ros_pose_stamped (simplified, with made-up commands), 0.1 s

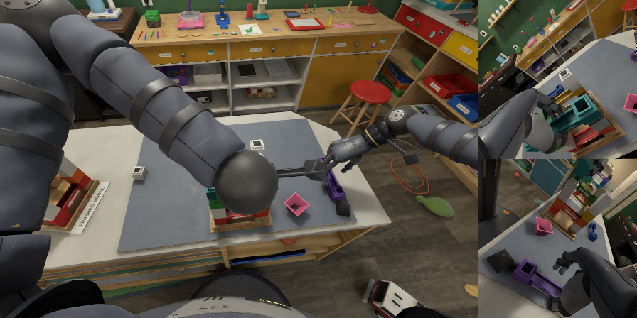R 501 -287 70, 0 0 -100, -17 99 0, 48, tips 15 15 124, 24 78 125, 6 78 125, -10 40 66, -21 39 60. L 346 15 221, 1 1 -100, -98 -22 -2, 22, tips 15 -26 124, 24 -62 126, 6 -63 125, -10 -42 56, -22 -42 51. Base. Head 4 53. Camera 124 5 610, 60 4 -80, 7 -100 0
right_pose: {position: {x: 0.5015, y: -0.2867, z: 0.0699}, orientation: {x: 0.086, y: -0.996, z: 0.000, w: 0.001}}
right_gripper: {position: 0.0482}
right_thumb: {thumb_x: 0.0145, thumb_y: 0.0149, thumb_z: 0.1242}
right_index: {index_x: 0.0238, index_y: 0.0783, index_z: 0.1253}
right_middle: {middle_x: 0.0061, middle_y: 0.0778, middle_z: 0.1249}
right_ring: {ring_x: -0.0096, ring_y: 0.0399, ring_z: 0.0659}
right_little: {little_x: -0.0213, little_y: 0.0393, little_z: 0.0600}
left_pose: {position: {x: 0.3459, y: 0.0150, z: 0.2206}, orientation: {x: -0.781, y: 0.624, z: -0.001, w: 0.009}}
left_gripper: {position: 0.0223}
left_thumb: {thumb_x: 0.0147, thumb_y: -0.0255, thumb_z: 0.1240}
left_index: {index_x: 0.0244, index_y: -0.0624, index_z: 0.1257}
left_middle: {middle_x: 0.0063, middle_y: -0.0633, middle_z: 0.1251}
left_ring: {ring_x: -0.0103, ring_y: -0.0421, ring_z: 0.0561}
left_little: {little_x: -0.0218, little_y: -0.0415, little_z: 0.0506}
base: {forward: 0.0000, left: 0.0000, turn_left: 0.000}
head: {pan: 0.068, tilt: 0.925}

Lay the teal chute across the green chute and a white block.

right_pose: {position: {x: 0.5017, y: -0.2865, z: 0.0699}, orientation: {x: 0.086, y: -0.996, z: 0.000, w: 0.002}}
right_gripper: {position: 0.0483}
right_thumb: {thumb_x: 0.0146, thumb_y: 0.0148, thumb_z: 0.1242}
right_index: {index_x: 0.0238, index_y: 0.0785, index_z: 0.1253}
right_middle: {middle_x: 0.0060, middle_y: 0.0786, middle_z: 0.1249}
right_ring: {ring_x: -0.0096, ring_y: 0.0398, ring_z: 0.0659}
right_little: {little_x: -0.0212, little_y: 0.0394, little_z: 0.0600}
left_pose: {position: {x: 0.3460, y: 0.0147, z: 0.2115}, orientation: {x: -0.787, y: 0.617, z: -0.001, w: 0.003}}
left_gripper: {position: 0.0077}
left_thumb: {thumb_x: 0.0177, thumb_y: -0.0497, thumb_z: 0.1161}
left_index: {index_x: 0.0220, index_y: -0.0487, index_z: 0.1208}
left_middle: {middle_x: 0.0057, middle_y: -0.0525, middle_z: 0.1203}
left_ring: {ring_x: -0.0106, ring_y: -0.0423, ring_z: 0.0560}
left_little: {little_x: -0.0211, little_y: -0.0408, little_z: 0.0510}
head: {pan: 0.065, tilt: 0.925}
